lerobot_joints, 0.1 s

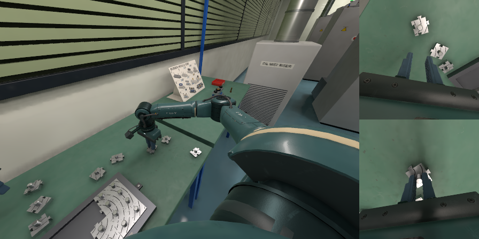R joints 74 42 -83 91 -102 86 -57, 497 -209 30, 1 0 -100, 96 28 0, 13. L joints 100 35 -111 67 -76 80 -10, 580 262 110, 0 0 -100, -64 -77 0, 28. Torso joints 402. Base. Camera 96 -56 495, 62 -52 -59, -64 -77 0
{"right_j1.pos": 74.1, "right_j2.pos": 42.0, "right_j3.pos": -83.5, "right_j4.pos": 91.1, "right_j5.pos": -102.1, "right_j6.pos": 85.9, "right_j7.pos": -57.2, "right_grip.pos": 12, "left_j1.pos": 100.1, "left_j2.pos": 34.8, "left_j3.pos": -110.8, "left_j4.pos": 66.8, "left_j5.pos": -76.2, "left_j6.pos": 79.7, "left_j7.pos": -10.2, "left_grip.pos": 26, "t1.pos": 402.3, "forward.pos": 0.0, "left.pos": 0.0, "turn_left.pos": 0.0}

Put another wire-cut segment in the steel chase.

{"right_j1.pos": 74.8, "right_j2.pos": 42.2, "right_j3.pos": -83.2, "right_j4.pos": 91.7, "right_j5.pos": -101.6, "right_j6.pos": 86.7, "right_j7.pos": -57.0, "right_grip.pos": 0, "left_j1.pos": 100.2, "left_j2.pos": 34.9, "left_j3.pos": -110.8, "left_j4.pos": 67.0, "left_j5.pos": -76.2, "left_j6.pos": 79.7, "left_j7.pos": -10.1, "left_grip.pos": 26, "t1.pos": 402.3, "forward.pos": -0.2, "left.pos": 0.1, "turn_left.pos": 0.0}
